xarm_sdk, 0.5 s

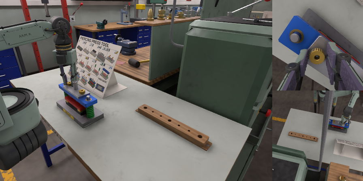R 516 288 143, 0 0 -100, 61 -79 0, 31. Base. Camera 198 -429 485, 65 60 -47, 68 -73 2
arm.set_servo_cartesian([516.2, 287.8, 142.9, -179.8, 0.0, 37.5])
arm.set_gripper_position(216)
base.move(0.0, 0.0, 0.0)

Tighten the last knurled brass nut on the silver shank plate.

arm.set_servo_cartesian([516.0, 287.7, 143.3, -180.1, 0.1, 102.7])
